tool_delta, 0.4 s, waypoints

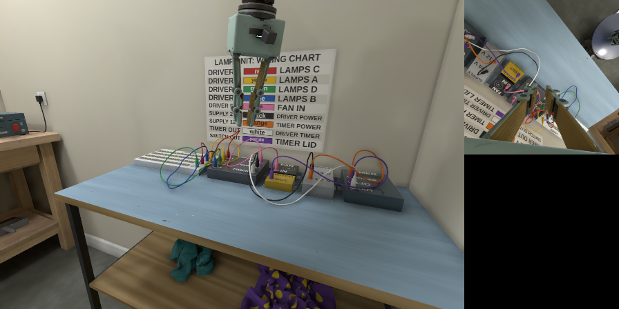R 36 72 612, -8 98 16, -97 -4 -24, 23. Camera 1155, 0 29 96, 100 0 0

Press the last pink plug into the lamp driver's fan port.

R554548489506519513500
